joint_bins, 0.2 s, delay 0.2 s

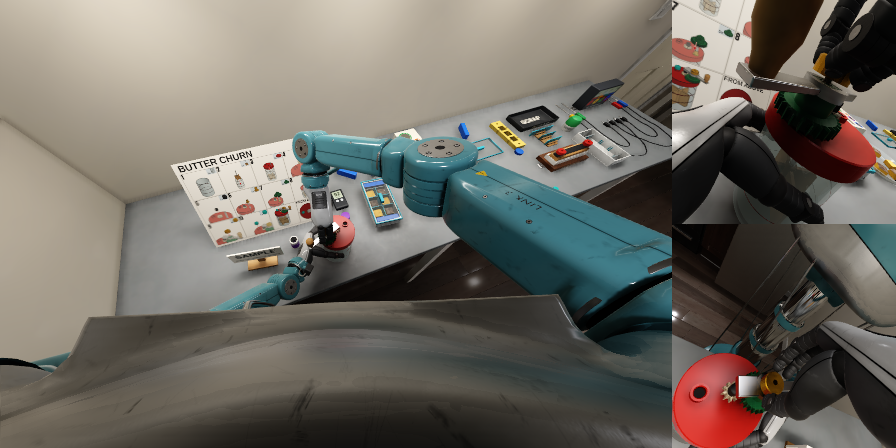R joints 69 -10 -99 39 108 -95 -133, 368 12 197, 0 0 -100, -100 -4 0, 31, tips 15 24 125, 24 69 126, 6 70 126. L joints 9 14 -59 63 65 22 36, 391 -11 78, 30 -88 -37, -95 -32 0, 96, tips 15 12 123, 20 -101 126, 4 -99 125. Torso joints 583. Base. Head -3 61. Camera 79 -4 742, 49 -2 -87, -5 -100 0

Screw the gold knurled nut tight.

128 128 128 127 128 128 127 20 128 127 127 128 128 128 128 129 127 128 128 128 128 128 128 128 220 127 128 128 128 128 128 128 129 129 128 128 128 128 128 128
